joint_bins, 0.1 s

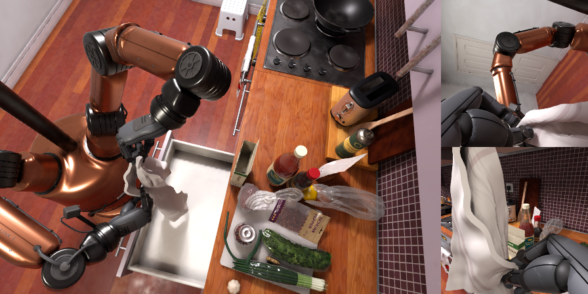R joints -53 37 -33 83 -114 -77 141, 363 185 1211, -69 39 -61, 47 88 4, 0, tips 13 40 104, 23 41 105, 4 39 106, -11 38 102. L joints -11 3 -22 62 41 113 -112, 345 226 1369, 33 -35 -87, 36 90 -23, 0, tips 17 -33 105, 14 -46 106, 5 -38 53, -9 -36 47. Torso joints 95. Camera 549 261 1833, -29 24 -93, 52 85 6

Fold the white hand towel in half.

127 127 127 127 127 130 128 0 128 128 128 128 128 128 128 128 128 128 128 128 128 124 128 133 127 121 134 0 128 128 128 128 128 128 128 128 128 128 128 128 128
